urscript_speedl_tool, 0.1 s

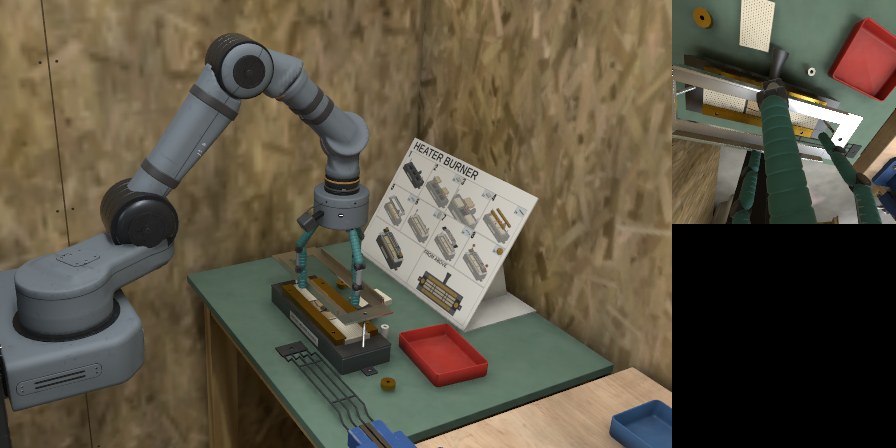R 26 713 1329, -1 100 0, 100 1 -2, 117. Base. Camera 826, 1 40 92, 100 -3 0

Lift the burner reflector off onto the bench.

speedl(in_tool([0.028, -0.058, -0.074, 0.00, 0.00, 0.00]), a=5)
rq_move(33)
set_base([0.000, 0.000, 0.00])
